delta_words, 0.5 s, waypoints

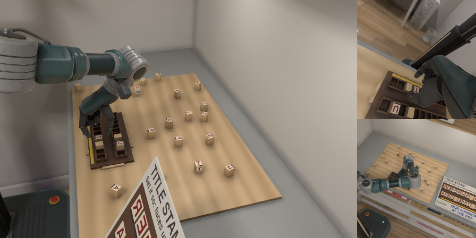R -218 559 718, 0 100 -3, -99 0 -15, 21, tips 15 22 124, 16 72 126, 7 44 74, -10 40 64, -22 39 59. Base. Camera 643, 1 58 82, 100 -1 0

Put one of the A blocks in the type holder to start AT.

R right 55 up 7 near 120 tipnear 7 cw 32 tipleft 1 open 1t500500500i500500500m500500500r500500502l500500500 B500499500
